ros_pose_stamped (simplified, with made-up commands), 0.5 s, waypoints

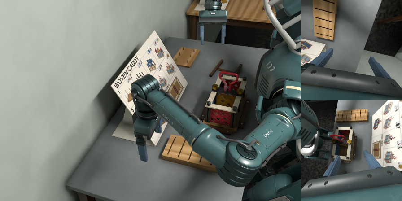R 359 -151 266, -15 54 -83, 97 26 0, 70. L 418 398 214, 0 0 -100, 0 100 0, 110. Base. Camera 116 1028 954, 32 -70 -63, -93 -36 -8
right_pose: {position: {x: 0.3594, y: -0.1514, z: 0.2658}, orientation: {x: -0.581, y: -0.759, z: -0.178, w: 0.233}}
right_gripper: {position: 0.0705}
left_pose: {position: {x: 0.4175, y: 0.3984, z: 0.2143}, orientation: {x: 0.000, y: -1.000, z: 0.000, w: 0.000}}
left_gripper: {position: 0.1100}
base: {forward: 0.0000, left: 0.0000, turn_left: 0.000}

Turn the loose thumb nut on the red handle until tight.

finished: true
